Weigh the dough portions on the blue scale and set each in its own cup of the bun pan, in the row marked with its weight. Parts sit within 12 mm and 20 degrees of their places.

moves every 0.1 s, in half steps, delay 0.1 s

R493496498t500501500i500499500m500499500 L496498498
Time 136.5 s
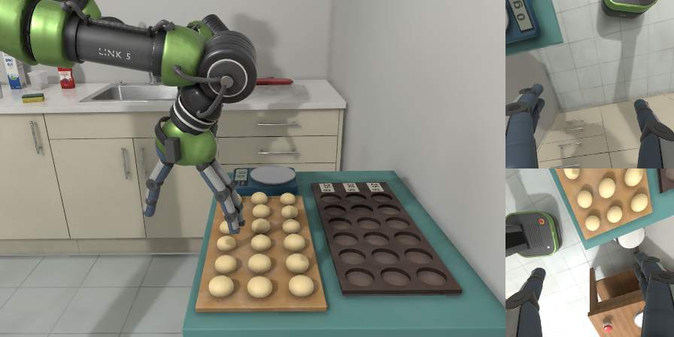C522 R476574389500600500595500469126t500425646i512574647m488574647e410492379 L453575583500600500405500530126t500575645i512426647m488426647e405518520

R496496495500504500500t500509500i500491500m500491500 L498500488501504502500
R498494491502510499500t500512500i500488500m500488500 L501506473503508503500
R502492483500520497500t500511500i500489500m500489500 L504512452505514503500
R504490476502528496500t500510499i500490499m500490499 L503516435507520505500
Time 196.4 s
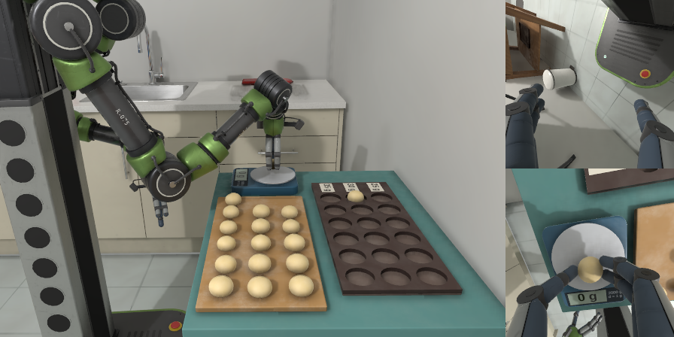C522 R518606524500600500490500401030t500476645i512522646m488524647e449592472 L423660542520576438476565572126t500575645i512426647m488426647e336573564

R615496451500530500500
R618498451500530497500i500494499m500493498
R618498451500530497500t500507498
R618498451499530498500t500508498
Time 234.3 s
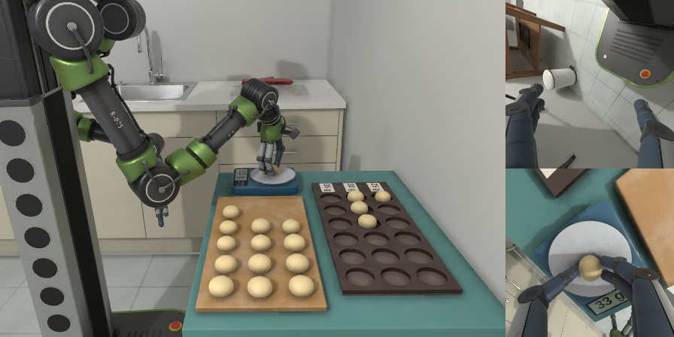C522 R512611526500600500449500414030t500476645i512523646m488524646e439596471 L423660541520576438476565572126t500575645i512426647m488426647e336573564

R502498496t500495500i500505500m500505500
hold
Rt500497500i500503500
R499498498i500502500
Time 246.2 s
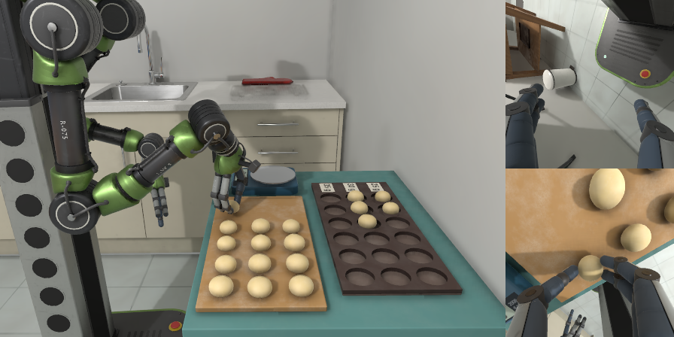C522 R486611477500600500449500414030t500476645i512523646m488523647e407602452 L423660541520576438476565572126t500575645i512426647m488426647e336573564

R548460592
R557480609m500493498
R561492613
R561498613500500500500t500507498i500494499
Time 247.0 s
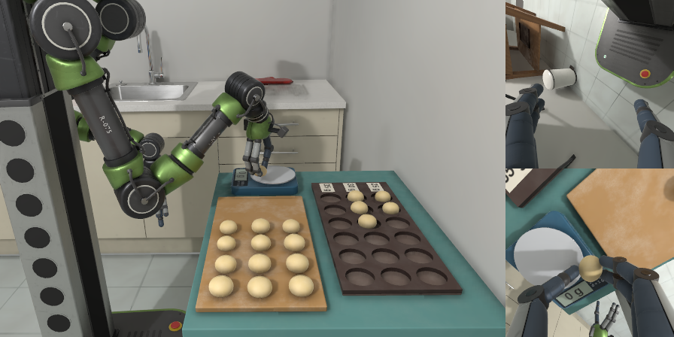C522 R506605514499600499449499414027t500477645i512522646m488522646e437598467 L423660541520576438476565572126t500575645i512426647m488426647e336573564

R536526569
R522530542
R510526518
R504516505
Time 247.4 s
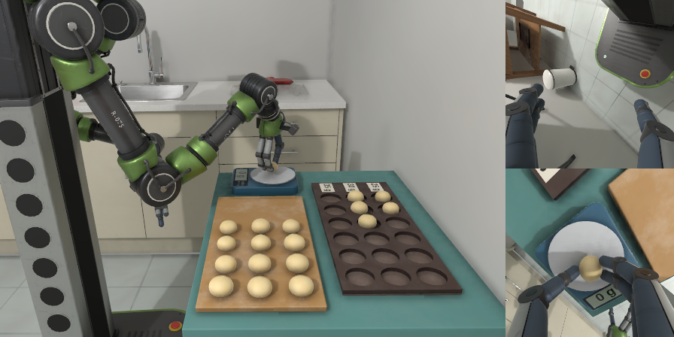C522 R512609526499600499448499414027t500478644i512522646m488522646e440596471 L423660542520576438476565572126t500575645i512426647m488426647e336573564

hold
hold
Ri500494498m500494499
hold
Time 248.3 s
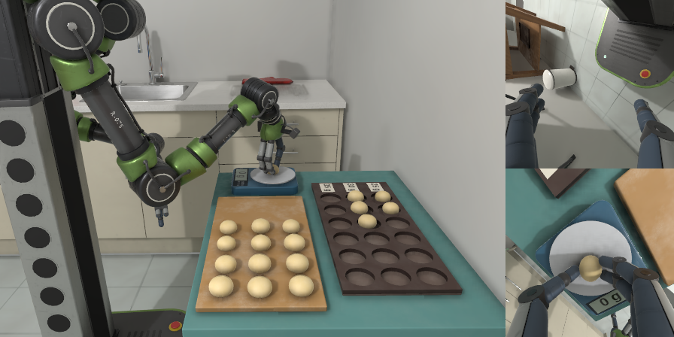C522 R512611527500600500448500414026t500478644i512521646m488521647e440596471 L423660541520576438476565572126t500575645i512426647m488426647e336573564

hold
R499500498t500503499i500497499m500497499
R499502498t500499500i500500501m500500501
Rt500498500i500502500m500502500
Rt500497500i500503500m500503500
Rt500497500i500504499m500504499
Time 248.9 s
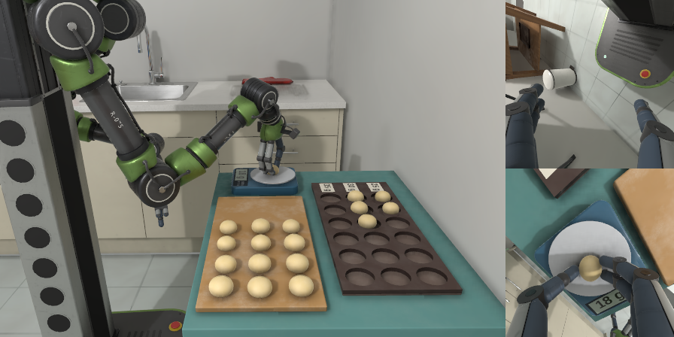C522 R512611526500600500448500414029t500476645i512522647m488522647e439596471 L423660541520576438476565572126t500575645i512426647m488426647e336573564

R497498500t500495500i500505500m500506500
Rt500496501
Ri500503501
hold
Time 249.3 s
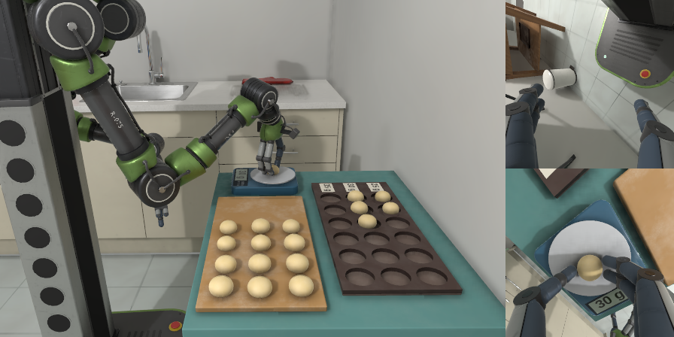C522 R512611526500600500448500414039t500471645i512527646m488528647e439596471 L423660541520576438476565572126t500575645i512426647m488426647e336573564

hold
Ri500501500
hold
hold
hold
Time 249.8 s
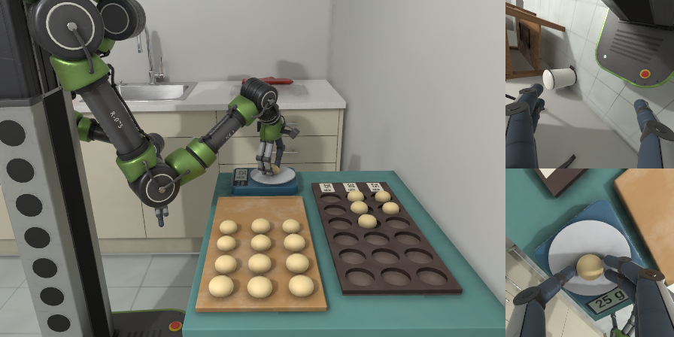C522 R512611526500600500448500414041t500471646i512529647m488529647e439596471 L423660541520576438476565572126t500575645i512426647m488426647e336573564

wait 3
Rt500505500i500495500m500495500
hold
Rt500505500i500495500m500495500
Rt500501500i500498500m500495500
Rt500502499m500498499
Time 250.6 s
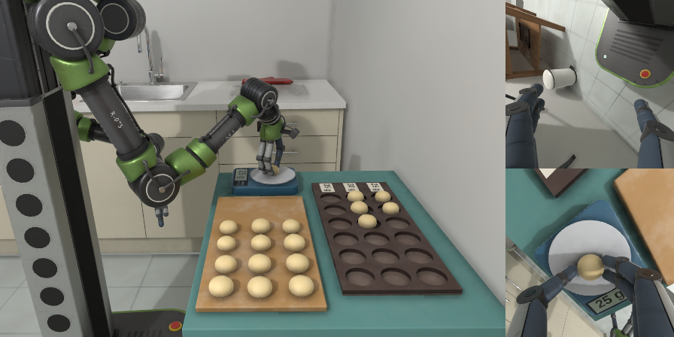C522 R512611526500600500448500414034t500474646i512525647m488525647e439596471 L423660541520576438476565572126t500575645i512426647m488426647e336573564

Rt500505499i500496499m500496499
Rt500509497i500493498m500495498
Rt500509497m500494498
R502492496t500509497i500492498m500493498
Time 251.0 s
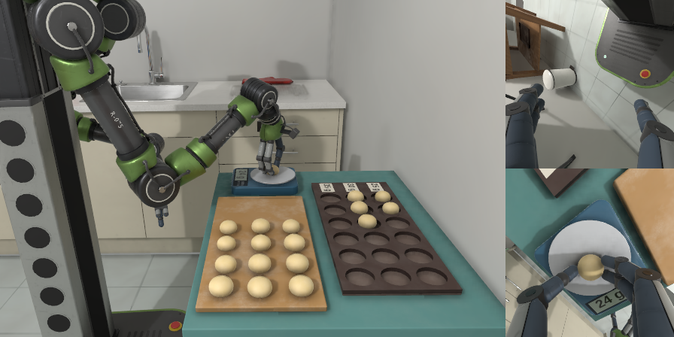C522 R512611526500600500448500414031t500476645i512524647m488524647e439596471 L423660541520576438476565572126t500575645i512426647m488426647e336573564

R505482493t500508498
R520472481m500493498
R542470460500502500500
R565474441
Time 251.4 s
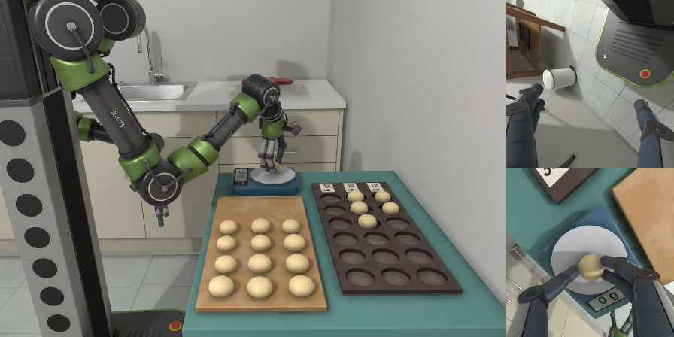C522 R516607523500600500448500414028t500477644i512523647m488523646e443595471 L423660542520576438476565572126t500575645i512426647m488426647e336573564

R581484425500504500500
R588492419
R591498416500504500500
R591498416
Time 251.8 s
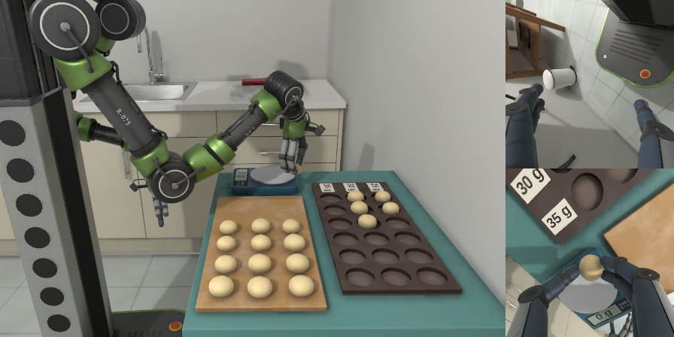C522 R531605509500600500446500416027t500478644i512523646m488522646e452592468 L423660541520576438476565572126t500575645i512426647m488426647e336573564

R591498416499504498500
R591498416
R591498416499504498500
R591498416500504500500
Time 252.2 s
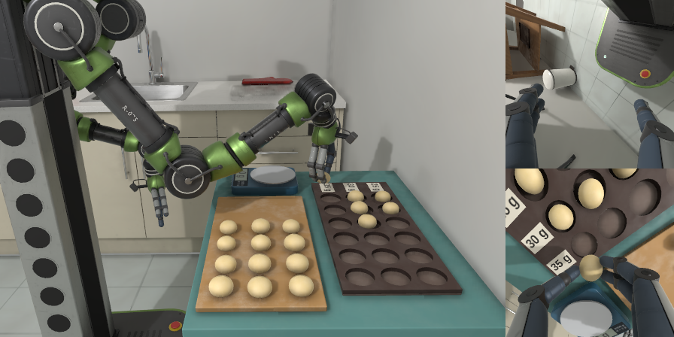C522 R549605494500600500445499417027t500478644i512522646m488522646e463586464 L423660541520576438476565572126t500575645i512426647m488426647e336573564

R590498414
R589498416502504499500
R590498417500504497500
R585500421
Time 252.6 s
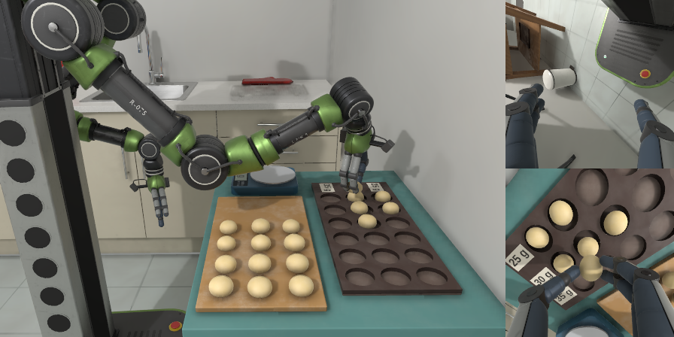C522 R564605481499600500443500418027t500478644i512522646m488522646e472580459 L423660541520576438476565572126t500575645i512426647m488426647e336573564

R579502426499504498500
R567512437
R557526447
R542540460
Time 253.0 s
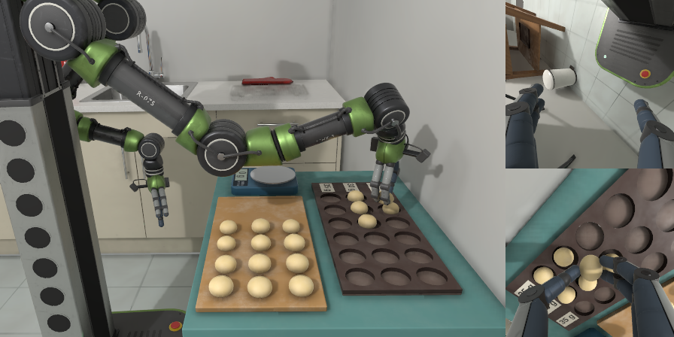C522 R579608467499600500441499419026t500478644i512522646m488522646e485568453 L423660541520576438476565572126t500575645i512426647m488426647e336573564

R528548474
R514546486
R506538492
R500522497
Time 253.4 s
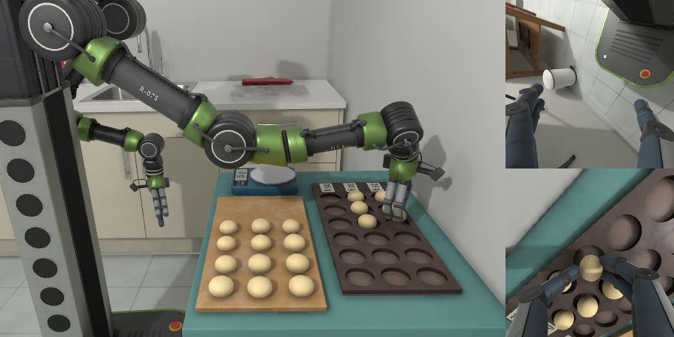C522 R583615463499600500441499419026t500478644i512522646m488522646e487565451 L423660541520576438476565572126t500575645i512426647m488426647e336573564

R500510500
R498502501
hold
hold
hold
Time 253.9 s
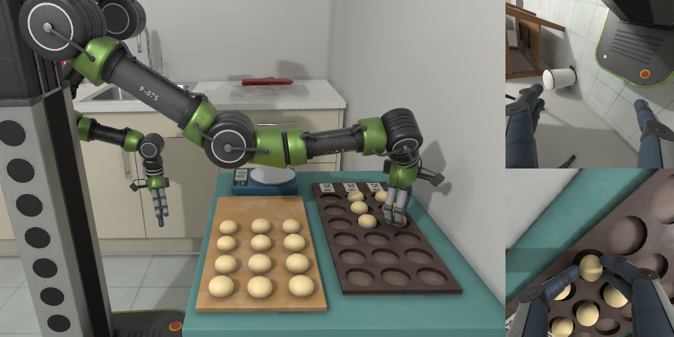C522 R584618463500600500441500419026t500478644i512522646m488522646e487565451 L423660541520576438476565572126t500575645i512426647m488426647e336573564

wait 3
R498496501
Ri500493498m500494499
hold
R497498500
hold
Rt500504500i500495499m500495499
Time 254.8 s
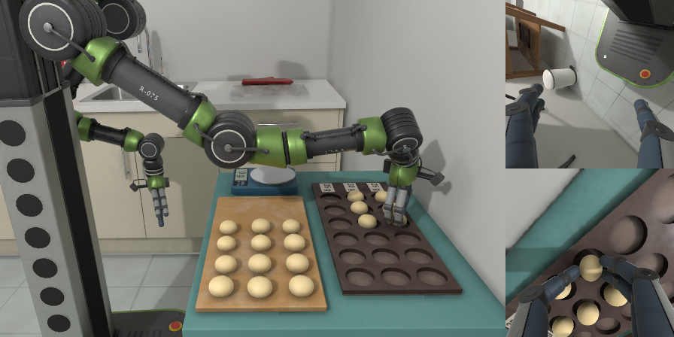C522 R584618463500600500441500419026t500478644i512522646m488521646e487565451 L423660541520576438476565572126t500575645i512426647m488426647e336573564

Rt500501500i500498500m500499500
R497496500t500499500i500501500m500501500
R498494501t500498499i500503500m500503500
R498490501t500497500i500504500m500504500
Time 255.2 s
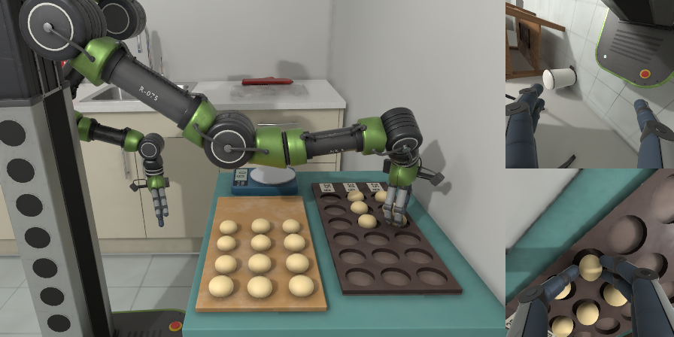C522 R584617463500600500441500419029t500476645i512523647m488523647e487565451 L423660541520576438476565572126t500575645i512426647m488426647e336573564

R496480501t500496500i500505500m500505500
R492466499t500488501i500512500m500512500
R482454500t500487501i500512500m500512500
R469450497
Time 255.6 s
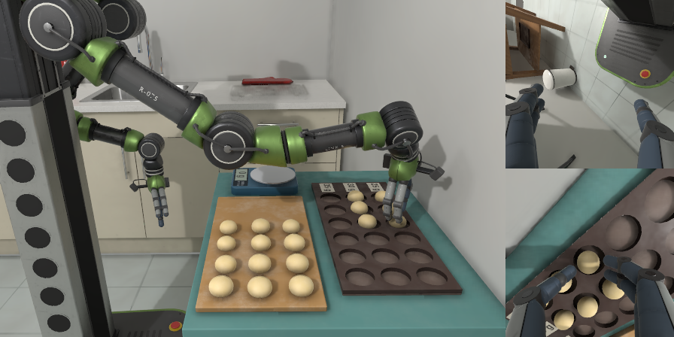C522 R583612463500600500441500419049t500467645i512533647m488532647e486566451 L423660541520576438476565572126t500575645i512426647m488426647e336573564

R455456496i500505500m500505500
R444464495500498500500
R431478495
R422488494
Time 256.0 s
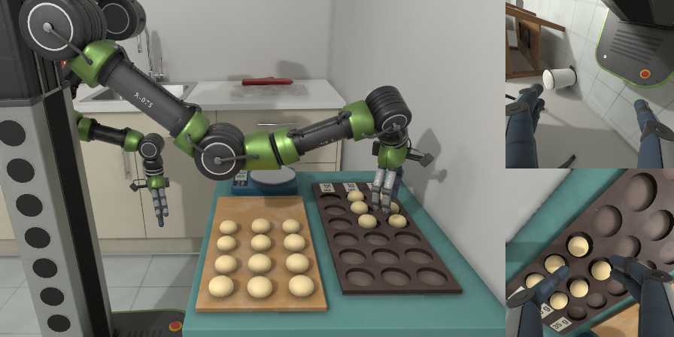C522 R573605462501600500442500419058t500462646i512537647m488537647e480573451 L423660541520576438476565572126t500575645i512426647m488426647e336573564

R414494494501498502500
R408496493501496502500
R403498493
R397500492498496501500
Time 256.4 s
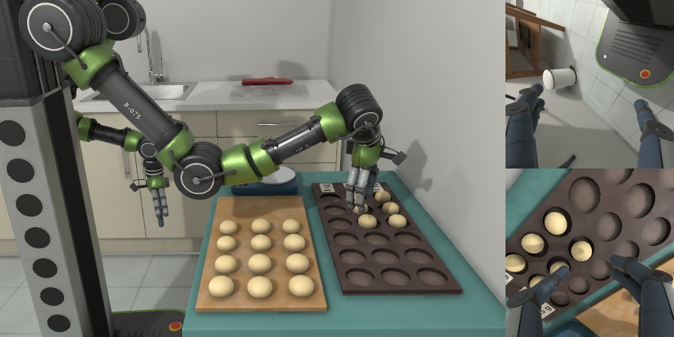C522 R557605461501600500443501418058t500462646i512537647m488537647e468584450 L423660541520576438476565572126t500575645i512426647m488426647e336573564

R391500492498496501500
R387500493500496503500
R381500492501496502500
R379500492501494502500
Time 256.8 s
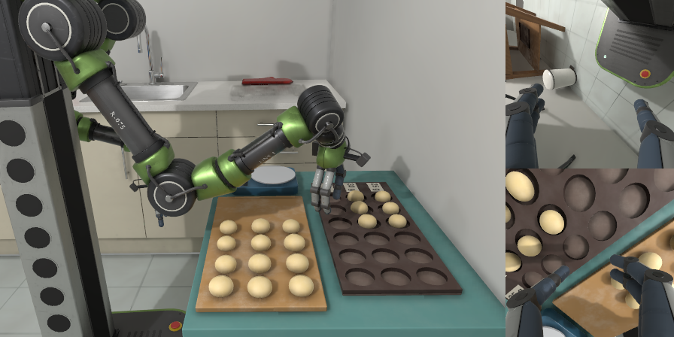C522 R540605460500600500445500417058t500462646i512537647m488537647e457591450 L423660541520576438476565572126t500575645i512426647m488426647e336573564

R373500491
R375500490500496503500
R381502492498496501500
R394506492498496501500
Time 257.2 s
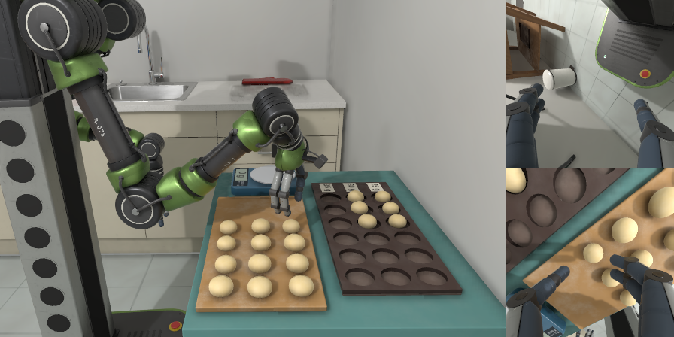C522 R514605458501600500448500415058t500462646i512537647m488537647e435599450 L423660541520576438476565572126t500575645i512426647m488426647e336573564

R420510494501496502500
R446514495
R472514497
R487512500
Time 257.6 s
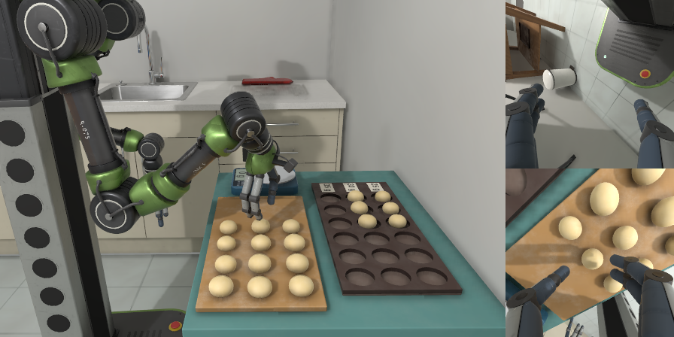C522 R503607457500600501449501414058t500462646i512537647m488537647e424601451 L423660541520576438476565572126t500575645i512426647m488426647e336573564

hold
hold
R500500500
hold
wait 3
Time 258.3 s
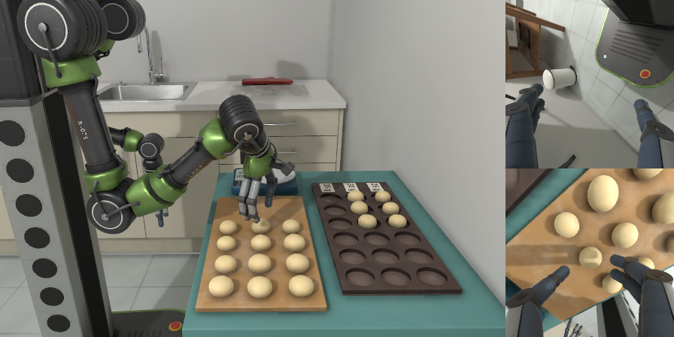C522 R502608457500600500449500414058t500462646i512537647m488537647e423602451 L423660541520576438476565572126t500575645i512426647m488426647e336573564

R500500500
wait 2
R500516497t500505500i500495500m500495500
R500530497
R500540497t500505500i500495500m500495500
R500538497t500505500i500495500m500495500
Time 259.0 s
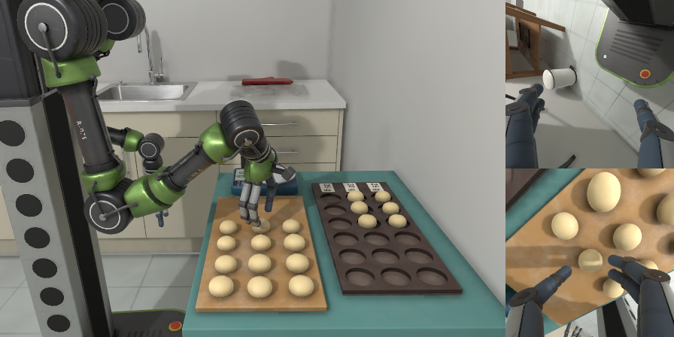C522 R503612457500600501449500414050t500466646i512533647m488533647e421602452 L423660541520576438476565572126t500575645i512426647m488426647e336573564

R500530500499500498500i500498500m500498500
R500520500t500507498i500495499m500495499
R500510500t500502500i500498500m500498500
Rt500499500
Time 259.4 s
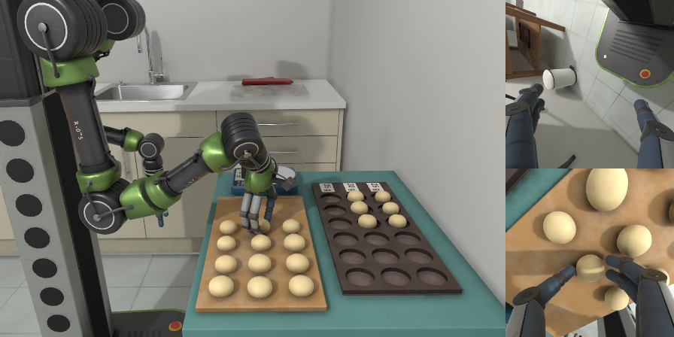C522 R503617456500600500449500414040t500472645i512529646m488529646e419602452 L423660541520576438476565572126t500575645i512426647m488426647e336573564

hold
Rt500499500
hold
Rt500504500i500496500m500496500
Rt500505500i500495500m500495500
R498500501t500505500i500495500m500495500
Rt500499500i500495500m500499500
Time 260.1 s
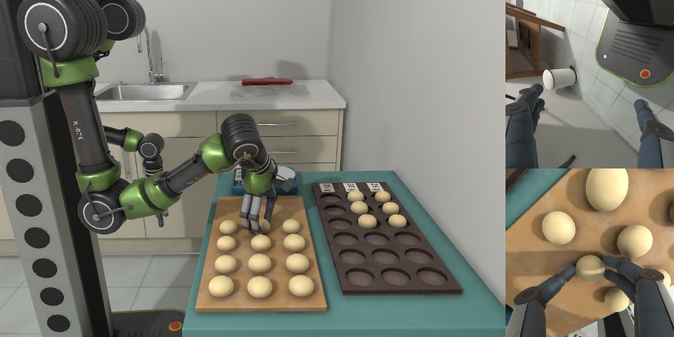C522 R503617456500600500449500414037t500472645i512527647m488527647e419602452 L423660541520576438476565572126t500575645i512426647m488426647e336573564

Rt500501500i500499500m500498500
Rt500505499i500497499m500496499
Rt500509498i500496499m500494499
Rt500510497i500494498m500493498
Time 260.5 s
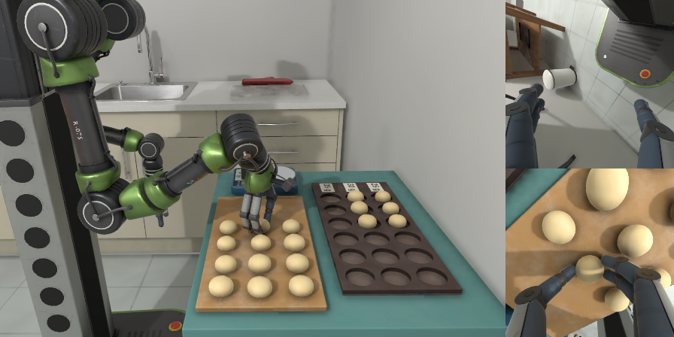C522 R503617457501600500449500414035t500473646i512524647m488526647e418602452 L423660541520576438476565572126t500575645i512426647m488426647e336573564

R500498500
R500486500i500493498m500492498
R499470506t500508498
R504448523
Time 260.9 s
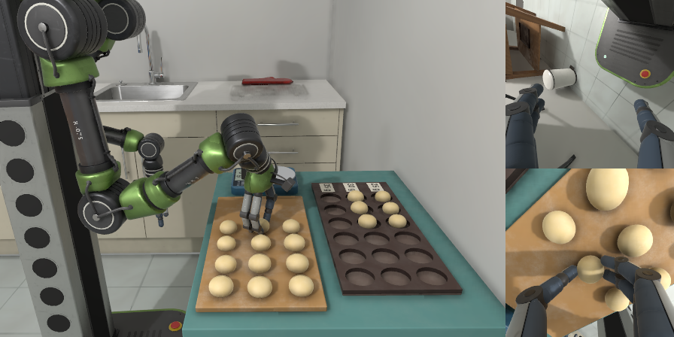C522 R503616457500600500449500414032t500475645i512524646m488525647e419602452 L423660541520576438476565572126t500575645i512426647m488426647e336573564

R507434546
R510442578
R513462603
R516482622
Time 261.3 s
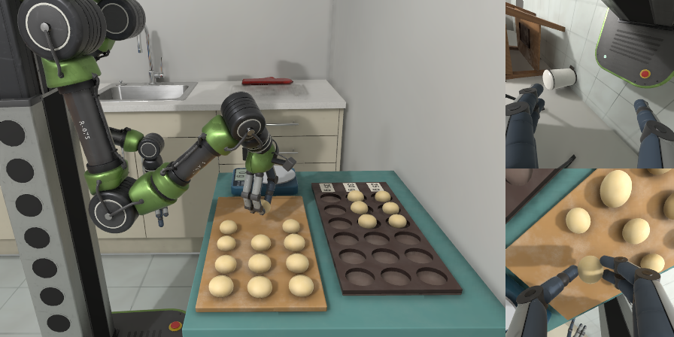C522 R504606466500600500449500414030t500476645i512523646m488524647e427601453 L423660541520576438476565572126t500575645i512426647m488426647e336573564

R515492628
R515498628
R515498628
R517498627
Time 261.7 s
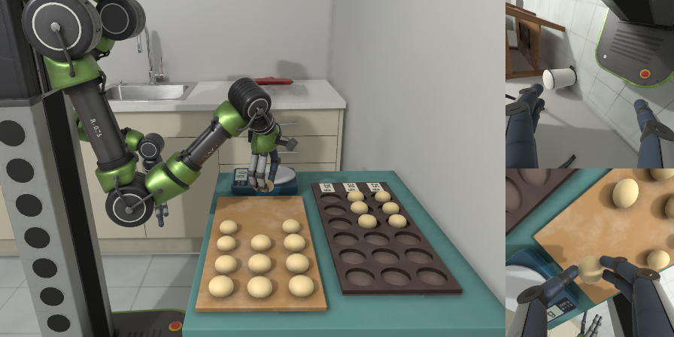C522 R507604490500600499449499414029t500477645i512522646m488524646e432600459 L423660541520576438476565572126t500575645i512426647m488426647e336573564

R517500627
R516502625
R515506618
R512516599501502502500i500495499m500493498
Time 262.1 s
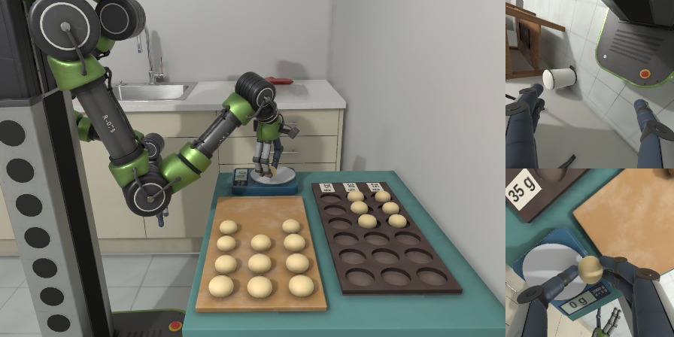C522 R510605513500600499449499414029t500477645i512522646m488524646e439597467 L423660541520576438476565572126t500575645i512426647m488426647e336573564

R510526578
R506528547
R501524523
R499514506
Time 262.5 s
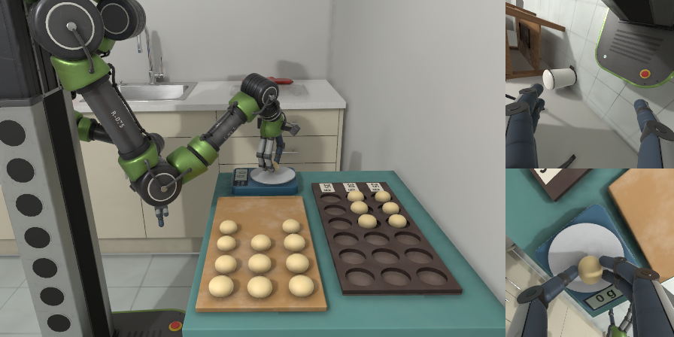C522 R512609526499600499448499414028t500477645i512522646m488523646e440596471 L423660542520576438476565572126t500575645i512426647m488426647e336573564

hold
hold
hold
R499500498t500503499i500498499m500497499
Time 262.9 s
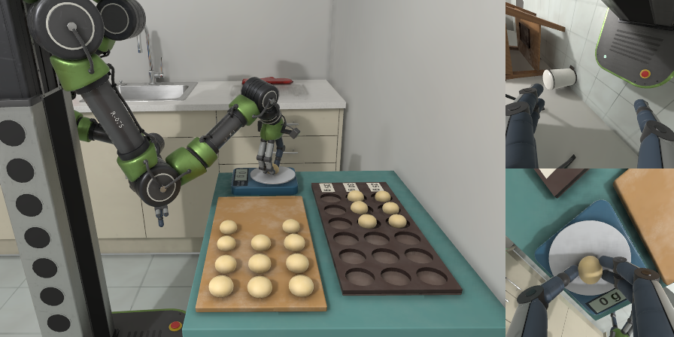C522 R512610527499600500448499414028t500477645i512522646m488523646e440596471 L423660541520576438476565572126t500575645i512426647m488426647e336573564

R499502498t500499500i500500501m500500501
Rt500498500i500502500m500502500
Rt500497500i500503500m500503500
R497498500t500497500i500504499m500504499
R496496501t500496500i500506500m500505500
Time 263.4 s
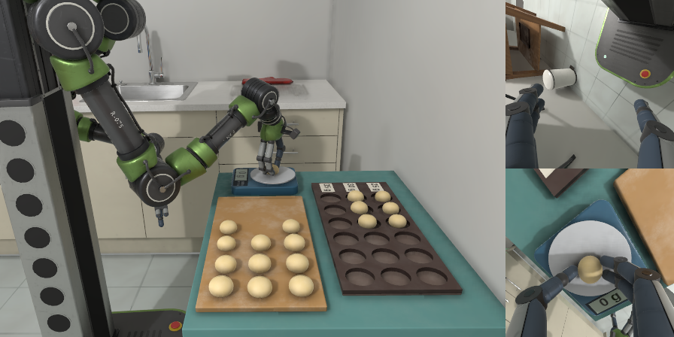C522 R512611527499600500448499414033t500474645i512523646m488525647e440596471 L423660541520576438476565572126t500575645i512426647m488426647e336573564

Rt500496500
Rt500497501
hold
Ri500501500
